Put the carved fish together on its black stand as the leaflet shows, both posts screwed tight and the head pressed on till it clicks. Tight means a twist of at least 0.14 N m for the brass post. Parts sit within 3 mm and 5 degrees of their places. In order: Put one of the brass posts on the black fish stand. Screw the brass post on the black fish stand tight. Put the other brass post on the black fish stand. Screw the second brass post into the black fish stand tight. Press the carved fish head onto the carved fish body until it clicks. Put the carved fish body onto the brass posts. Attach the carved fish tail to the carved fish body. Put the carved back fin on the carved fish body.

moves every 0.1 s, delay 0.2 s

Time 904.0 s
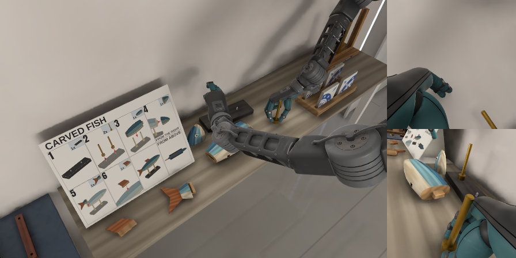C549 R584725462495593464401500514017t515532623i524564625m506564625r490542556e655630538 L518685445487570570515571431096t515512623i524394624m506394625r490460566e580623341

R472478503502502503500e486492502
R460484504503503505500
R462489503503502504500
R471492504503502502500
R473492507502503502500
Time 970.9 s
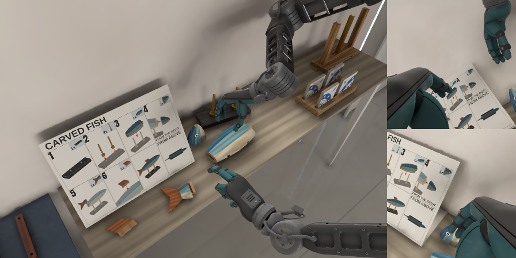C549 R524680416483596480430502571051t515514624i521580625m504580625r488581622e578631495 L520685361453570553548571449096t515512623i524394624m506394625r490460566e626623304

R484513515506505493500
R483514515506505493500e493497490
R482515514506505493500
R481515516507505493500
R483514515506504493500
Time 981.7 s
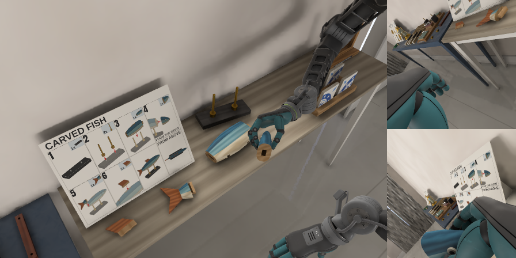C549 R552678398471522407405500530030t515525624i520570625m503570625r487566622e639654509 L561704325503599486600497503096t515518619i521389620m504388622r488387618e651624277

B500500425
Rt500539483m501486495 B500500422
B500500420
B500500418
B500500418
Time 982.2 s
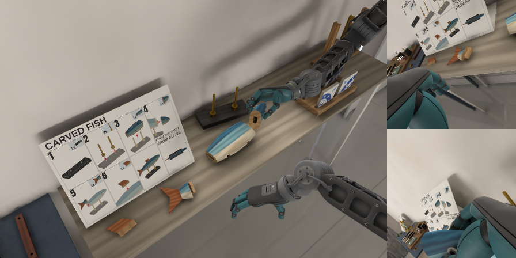C549 R554678431446522419417500556030t514525624i520570625m503570625r487567622e668654513 L542704359499599485597497474096t515518619i521389620m504388622r488387618e614624288

B500500420
B500500423
B500500427
B500500431
B500500436
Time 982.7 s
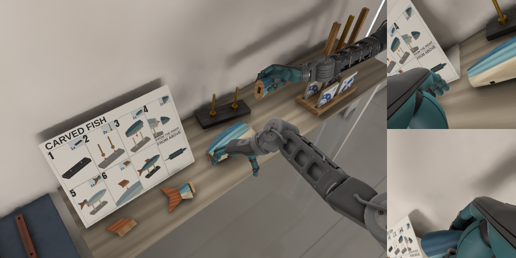C549 R566678464424522438437500578030t514525624i520570625m503570625r487567622e699654509 L533704399495599486585497447096t515518619i521389620m504388622r488387618e582624309

B500500443
B500500451
B500500459
B500500467
Rt503539483i500476492 B500500476
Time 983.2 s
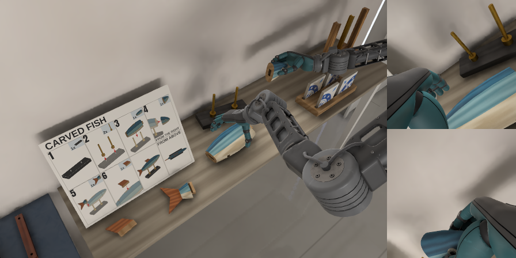C549 R581678485413522456455500589030t514525624i520569625m503570625r487567622e719654501 L534704428492599488571497430096t515518619i521389620m504388622r488387618e563624329

B500500485
hold
hold
B500500500
L499500501500501500500
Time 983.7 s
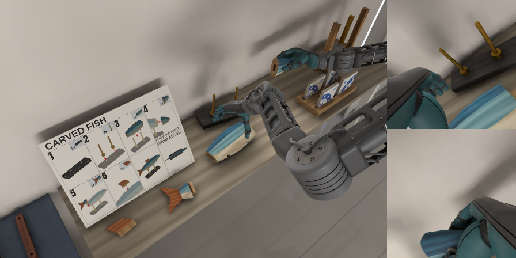C549 R583678488411522460459500591030t514525624i521570625m503570625r487567622e724654498 L535704433491599488569497427096t515518619i521389620m504388622r488387618e559624335

L499500503
hold
hold
hold
L500516499501500499500
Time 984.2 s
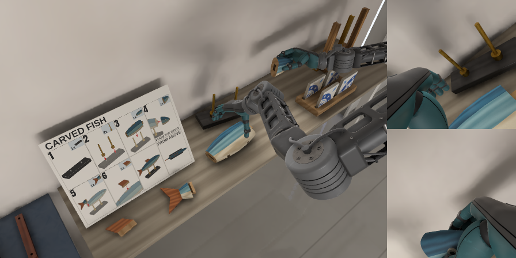C549 R583678489411522460459500591030t514525624i521570625m503570625r487567622e724654498 L535704434491599488568497427096t515518619i521389620m504388622r488387618e559624335

L500532499501500498500
L501537498
L500533498
L498529498
L499523498501500500500
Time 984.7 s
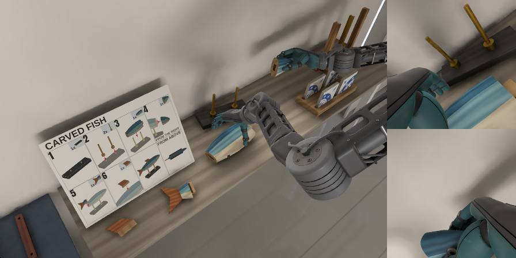C549 R584678489411522460459500591030t514525624i521570625m503570625r487567622e724654498 L535718434493599489568496427096t515518619i521389620m504388622r488387618e562630338

L500513499
hold
L499500500
Rt504540483 Lt500497502i500503502m500506503r500505503
Lt500490505i500509505m500512503r500511503
Li500510505m500512503r500512503
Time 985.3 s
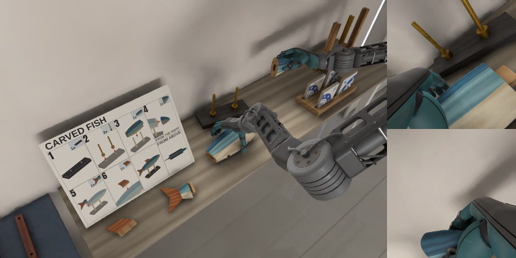C549 R583678489411522460459500591030t514525624i521570625m503570625r487567622e724654498 L535724433493599490568497427096t515518619i521389621m504388622r488388618e563633339

Lt500490503i500512503m500510501r500511501
Lt500502499i500506501
Li500497499m500504500r500505500
Lt500493502i500503501m500501500
Lt501474505i500515503m500506500
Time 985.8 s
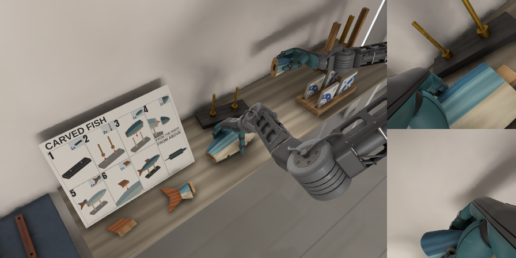C549 R583678489411522460459500591030t515525624i521570625m503570625r487567622e724654498 L535724433493599490568497427096t515514622i521398625m504403626r488404622e563633339

Lt501457503i499526503m500512500
Lt502453501i499526502m500515499
Lt502451501i499527501m500519498r500507500
Lt502451501i500528500
Lr500508500
Li500526500
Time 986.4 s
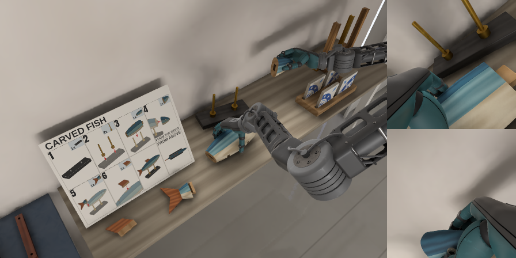C549 R583678489411522460459500591030t515525624i521570625m503570625r487567622e724654498 L535724433493599489568497427091t515510624i521403626m504404625r488406621e563632339

hold
L500498500
R502500501 L500484501501500501500
R504500501500501500500e505502492 L500467503503501502500e493485490
L499455507507502505500
R500500500 L499450511512502508500
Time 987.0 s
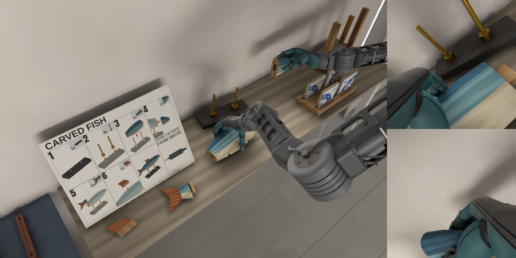C549 R585678489411522460459501591030t515525624i521570625m503570625r487567622e725654497 L535715434491599493567501426091t516510624i521403625m504404625r488407621e562630337

L501452514516503510500t499451501r500508501
L501457515516503511500
L501467513514503510500
L500473512513502508500m501517499r500506500
L500475512514502509500
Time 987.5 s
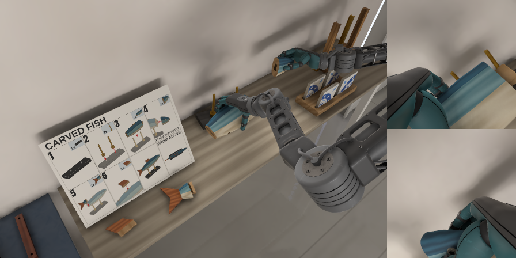C549 R585678489411522460460500591030t515525624i521570625m503570625r487567622e725655496 L534693442474594520561532427091t516510624i521404625m504404625r488407622e563625328

L500474514515503510500e507504495
L500476515515503511500e507507497
L499478515515503511500
L500482514515503510500
L500484513515503510500t498451501r500507500
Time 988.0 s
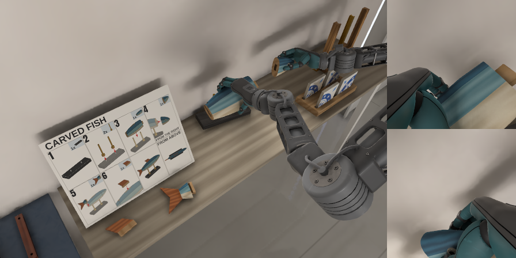C549 R585678489411522460460500591030t515525624i521570625m503570625r487567622e725655496 L534680451459579546548561438091t515510624i521404625m504404625r488407621e568629326

L500485515517503511500
L499485517518504513500e513521511
L499488518518504513500e509519515
L499491517517503512500e505517519
L500495516517503511500e501514523
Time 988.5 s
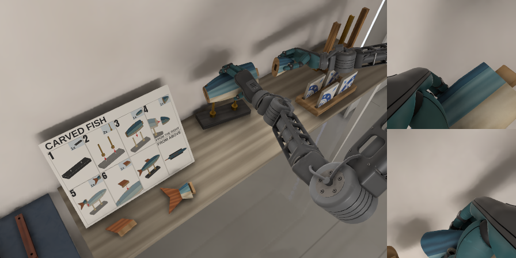C549 R585678489411522461460500591030t515525624i521570625m503570625r487567622e725655496 L533672459450554567531584456091t514510623i521404625m504404625r488407621e574639330

L499498517517503511500
L498504519519504513500
L498510520520504514500
L500517518516504511500t501452501
L500520513511503507500
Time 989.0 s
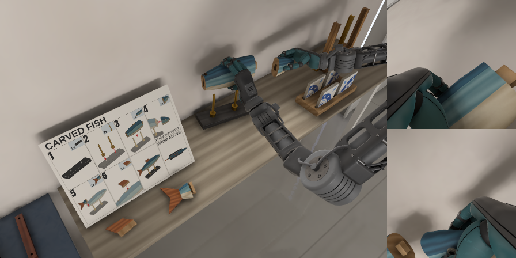C549 R585678489411522461460500592030t515525624i521570625m503570625r487567622e725655496 L532672469446516583509599487091t514510623i521404625m504404625r488407621e574647348

L500514506505501504500
hold
hold
hold
L499504499500500499500
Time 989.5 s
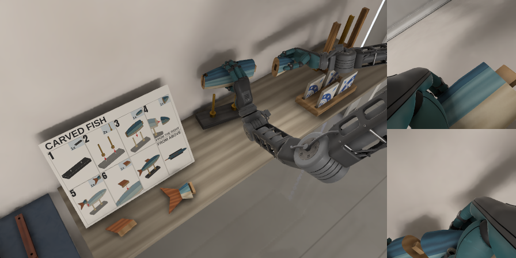C549 R585678489411522461460500591030t515525624i521570625m503570625r487567622e725654496 L532677473448503585501600497091t514510623i521404625m504404625r488407621e576650360

L499508499500499498500
L499509499
L499508499
hold
hold
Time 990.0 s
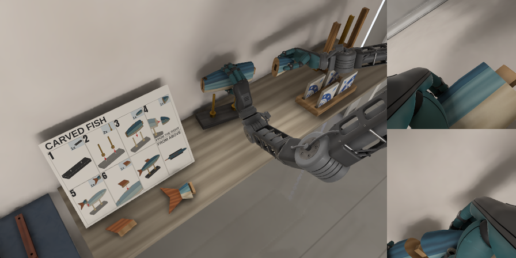C549 R585678489411522461460500591030t515525624i521570625m503570625r487567622e725654496 L532681472447504585503600497091t514510623i521404625m504404625r488407621e577651361

Lt501453502
hold
L500500500
L500501500
L501502500
L501503501
L500503501
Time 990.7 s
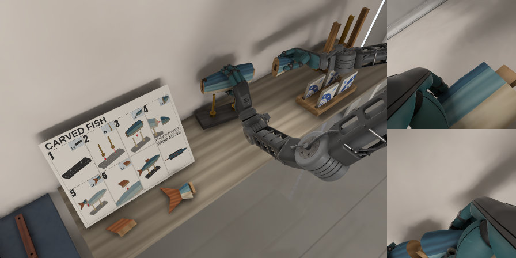C549 R585678489411522461460500591030t515525624i521570625m503570625r487567622e725654496 L532682472447504585503600497091t514511623i521404625m504404625r488407621e577651362

L500503500
L500504500
L500505500t502453502r500508501
L499504500
L499504500
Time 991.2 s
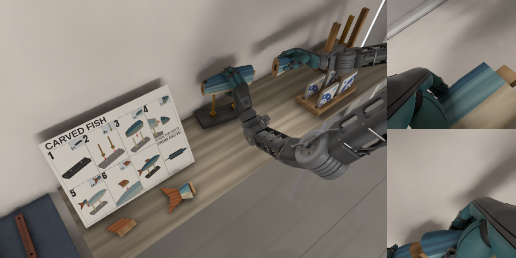C549 R585678489411522461460500591030t515525624i521570625m503570625r487567622e725654496 L533684472447504585503600497091t514511623i521404625m504404625r488407621e578652364

L500504500r500506500
hold
L500500501
hold
hold
L500505500
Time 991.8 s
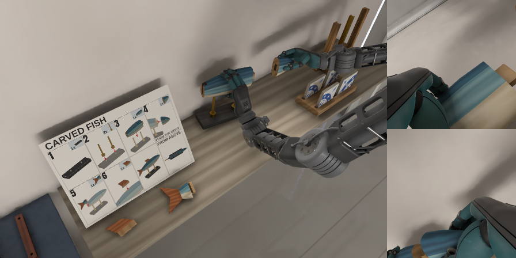C549 R585678489411522461460500591030t515525624i521570625m503570625r487567622e725654496 L532686472447504585503600497091t515511623i521404625m504405625r488408622e579652365

L500510500500499501500
L500511501
L500509501500500501500t500454502r500507501
Rm501486494 L500507500
L500506501
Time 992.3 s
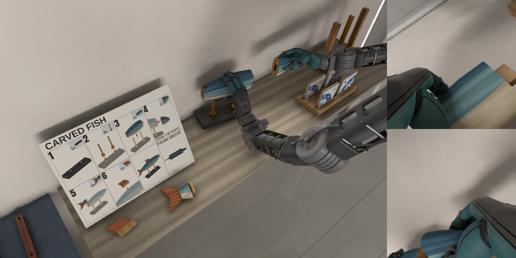C549 R585678489411522461460500591030t515525624i521570625m503570625r487567622e725654496 L532690472446504584502600497091t515511623i521404625m504405625r488408622e580653369

Lr500505500
hold
hold
R494506501e495507490
R487513501501500500500e489513480
R486514501e488513477
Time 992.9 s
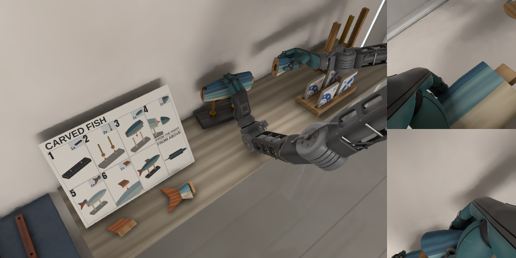C549 R584678489411522460460500591030t515525624i521570625m504569625r487566621e724656494 L532691472446503584502600497091t515511623i521404625m504404625r488407622e581653370

R489511502e489510478
R490510502e490509478 L500502500t499455502m500518499r500507501
R490511501e489509479
R490511501e489508480
R490510502e488506481
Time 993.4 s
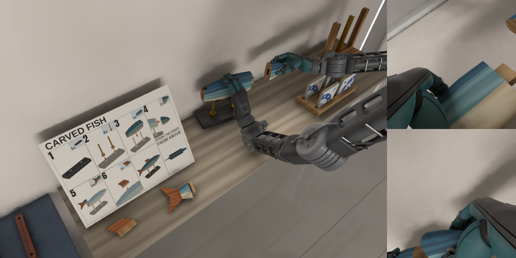C549 R577685490411522460459500591030t515525624i521570625m504569625r487566621e718662482 L532691472446503584502600497091t515510623i521404625m504404625r488407622e581653370

R489509501e487505485 Lt498455502r500506500
R488508499e486504489
R484505496
R481502493
R486500494
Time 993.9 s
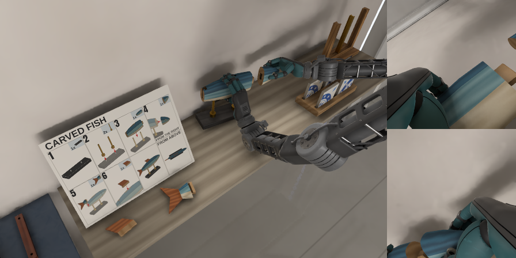C549 R570690489411523461459500591030t515525624i521570625m504569625r487566621e710664474 L532691472446503584502600497091t515510623i521404625m504404625r487407622e581653371

hold
hold
hold
R498500498501499501500
R497500496502499502500
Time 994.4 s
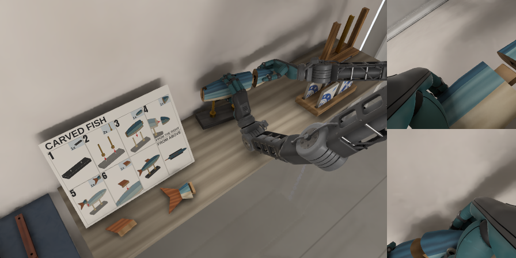C549 R567690488411523461460500591030t515525624i521570625m504569625r487566621e707665473 L532691472446503584502600497091t515510623i521404625m504404625r487407622e581653371

R498500496
R500500498 Lt497456502m501518499
hold
hold
R499500500
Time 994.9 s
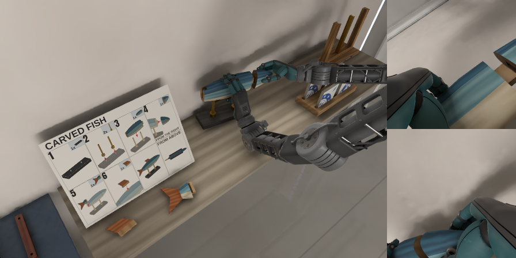C549 R566690486411522460459497591030t515525624i521570625m504569625r487566621e706665468 L532691472446503584502600497091t515510623i521404625m504404625r487407622e581653371

R498499499499499501500
R497499499
R496500498
R496500498
R496500498
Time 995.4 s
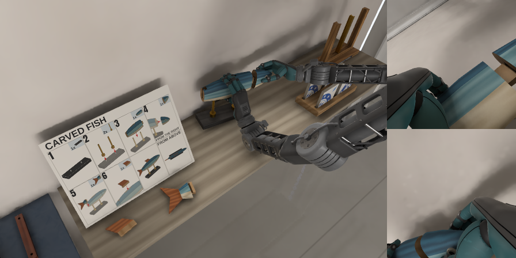C549 R565690486411521459458498591030t515525624i521570625m504569625r487566621e704665468 L532691472446503584502600497091t515510623i521404625m504404625r487407622e581653371

R496500499
R496500498
R496500498
R496500498
hold
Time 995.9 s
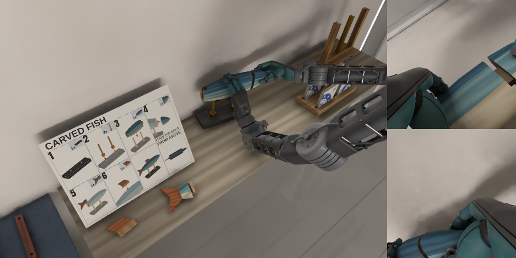C549 R562690485411521459458498591030t515525624i521570625m504569625r487566621e702666467 L532691472446503584502600497091t515510623i521404625m504404625r487407622e581653371

hold
hold
R499500500500501499500
R497500499
R496500499 L500502501
R496500498
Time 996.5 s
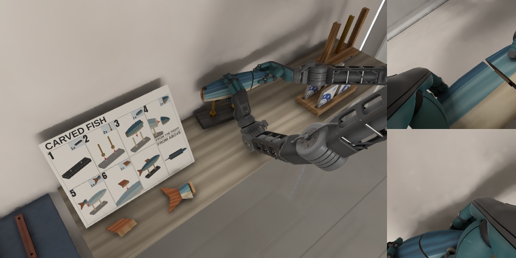C549 R561690484411521460459498591030t515525624i521570625m504569625r487566621e701666468 L532691472446503584502600497091t515510623i521404625m504404625r487407622e581653371

R497500499 L501502501
R496500498 L502502501
R495499497 L502502501
R494499497 L503502501
R493499496 L504502502
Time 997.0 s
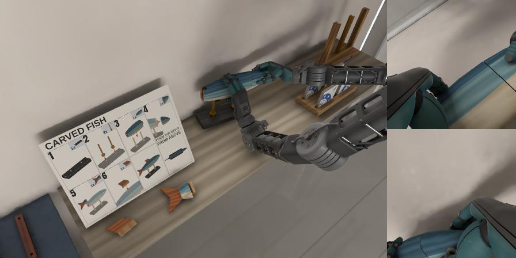C549 R561691484411522460459498591030t515525624i521569625m504569625r487566621e700666467 L533691472446504584502600497091t513510623i520404625m503404626r487407622e581653371

R492499496
R492499495 L505502502t501457503
R492499494 L506502502
R491499494 L507503502
R491499494t505541482m501488496 L507503503t503456503
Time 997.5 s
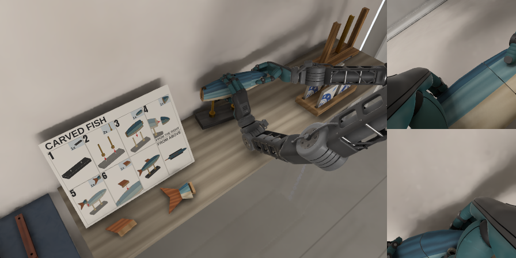C549 R560691484411522460459498591030t515525624i521569625m504569625r487566621e699666467 L532691472446504584502600497091t511511623i520404625m503404626r487407622e581653371

hold
Lt505457503
L508503502
hold
Lt506456503
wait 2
R494499495 L506502502t507456503
R497499497 L504502501
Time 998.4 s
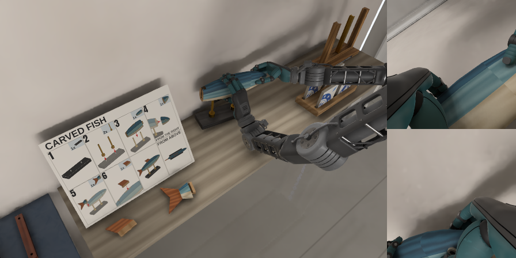C549 R559691484411522460459498591030t515525624i521569625m504569625r487566621e699666467 L532691472445504584502600497092t511510623i519404625m503404626r486407622e581653371

R499499498 L502502501
R502500500 L501502500
R504501502
R505501503
R505501503
